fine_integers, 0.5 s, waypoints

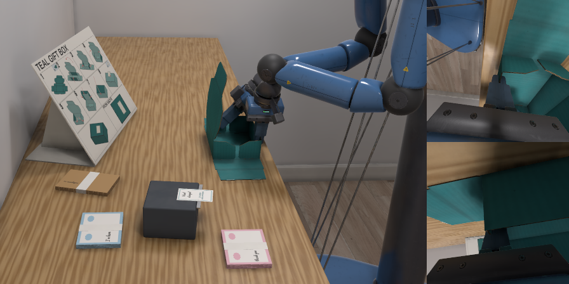R 453 -152 836, 69 1 -72, -1 100 0, 1. L 367 -13 848, 4 -26 -97, 100 1 4, 1. Base. Camera 667 1430 1492, -11 -90 -41, -99 10 4
45264,-15169,83573,-98,23760,77,103,36660,-1313,84797,20592,20722,-2312,148,0,0,0

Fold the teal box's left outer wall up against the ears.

45249,-15232,83063,-50,23736,45,0,36789,-1368,85187,20522,20731,-2317,2348,7,-1,-2
